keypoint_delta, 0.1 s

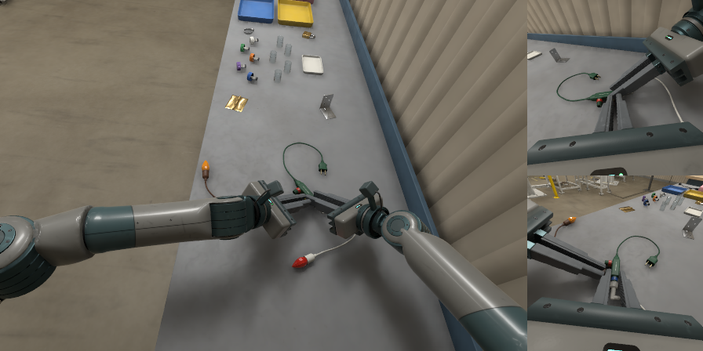R 187 602 381, -47 60 65, 83 4 55, 19. L 153 591 362, 71 52 48, 56 1 -83, 8. Camera 626, 7 80 59, 100 -8 0

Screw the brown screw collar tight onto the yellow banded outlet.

R500500500515500511484499490 L491492511503501496498501504
